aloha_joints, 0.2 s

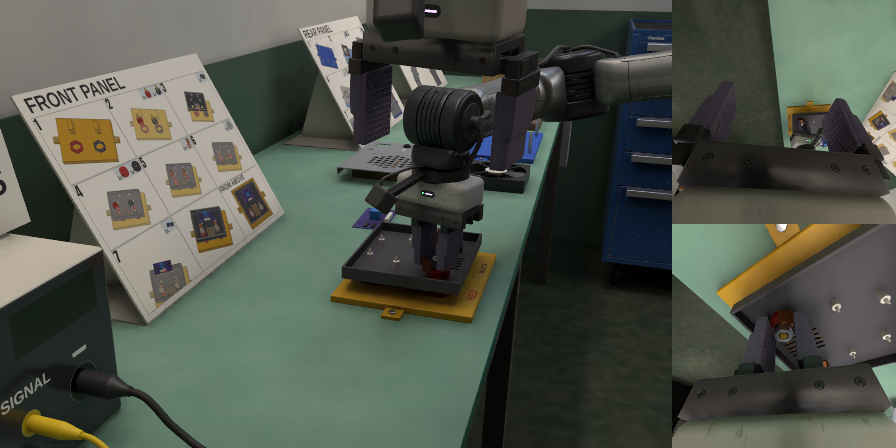R joints 71 47 -78 104 -103 91 1, 514 -233 61, 0 0 -100, 81 -58 0, 23. L joints 104 30 -87 91 104 -97 123, 547 114 294, 1 -5 -100, 87 -49 4, 94. Torso joints 239. Camera 585 619 410, 6 -94 -34, -100 -7 0
[1.824, 0.515, -1.518, 1.580, 1.807, -1.694, 2.149, 1.00, 1.241, 0.814, -1.358, 1.816, -1.793, 1.595, 0.024, 0.25, 0.239]

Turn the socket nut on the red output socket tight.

[1.823, 0.515, -1.518, 1.580, 1.807, -1.693, 2.149, 1.00, 1.260, 0.819, -1.387, 1.824, -1.784, 1.580, -0.491, 0.25, 0.239]
